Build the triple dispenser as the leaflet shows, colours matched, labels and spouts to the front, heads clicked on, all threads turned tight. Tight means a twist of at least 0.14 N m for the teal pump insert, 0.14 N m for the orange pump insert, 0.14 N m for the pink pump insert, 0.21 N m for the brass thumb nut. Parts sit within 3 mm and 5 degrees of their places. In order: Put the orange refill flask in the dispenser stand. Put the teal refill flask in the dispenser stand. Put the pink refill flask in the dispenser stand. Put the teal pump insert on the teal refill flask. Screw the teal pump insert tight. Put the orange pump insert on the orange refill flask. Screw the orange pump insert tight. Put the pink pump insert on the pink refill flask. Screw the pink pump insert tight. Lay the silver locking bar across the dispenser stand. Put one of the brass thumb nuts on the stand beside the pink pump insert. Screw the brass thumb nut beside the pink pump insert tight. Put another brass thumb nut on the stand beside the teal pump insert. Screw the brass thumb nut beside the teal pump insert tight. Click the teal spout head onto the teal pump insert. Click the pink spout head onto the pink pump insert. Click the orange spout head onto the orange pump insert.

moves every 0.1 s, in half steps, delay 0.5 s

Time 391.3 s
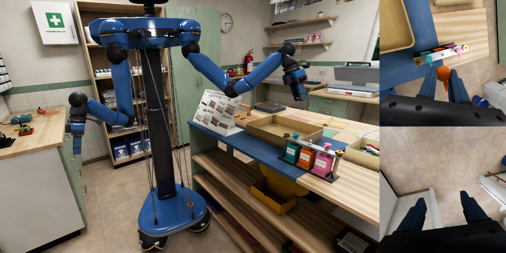C521 R368595432487595471555482419069e403584509 L627555457530593477511473404026e560549509

B514505499
B511504499
B508503499
B506502500
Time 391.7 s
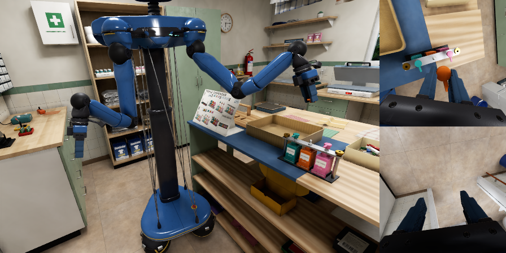C521 R374595424487595471555482418069e409584502 L634555449530593477511473404026e567549502

B504501500
hold
hold
L499502502
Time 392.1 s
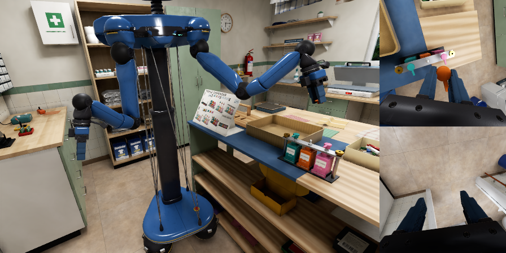C521 R378595420487595471555482418069e413584498 L637556444529593477510473404026e570549498

L497524503504500501500
L497554503511500503500
L495582503518500506500
L491602506520498507500
